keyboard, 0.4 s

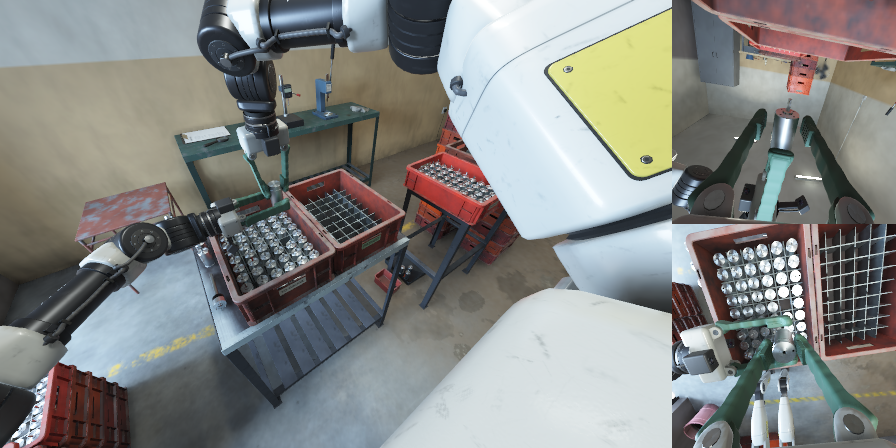R -160 324 501, -3 100 8, 82 -2 57, 32. L -157 361 503, 82 0 57, -57 0 82, 54. Camera 649, 0 67 74, 100 0 0

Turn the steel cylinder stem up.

R> x19 L> d1 x41
